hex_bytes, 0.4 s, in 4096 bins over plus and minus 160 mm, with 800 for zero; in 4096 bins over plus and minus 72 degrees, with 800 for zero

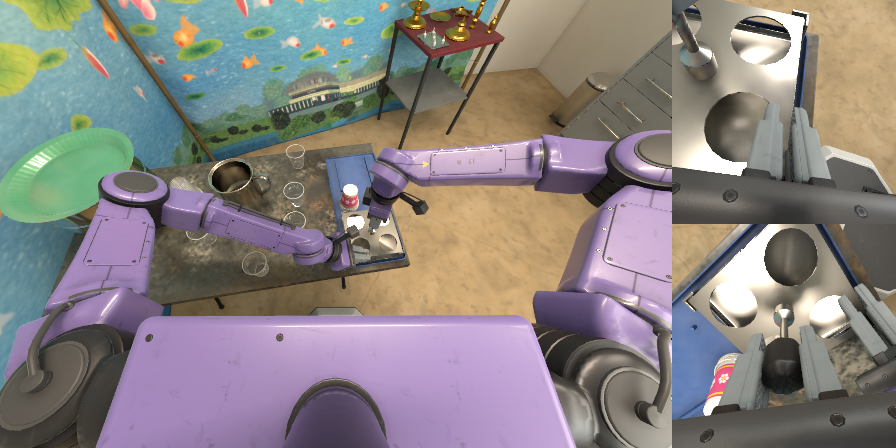R 114 562 299, 0 100 0, -31 0 -95, 29. L 84 648 219, 73 67 12, 16 0 -99, 10. Base. Head 0 63. Camera 697, 0 89 45, 100 0 0

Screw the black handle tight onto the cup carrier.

8008008008008007B188C800800800800800800FFF800800800800800
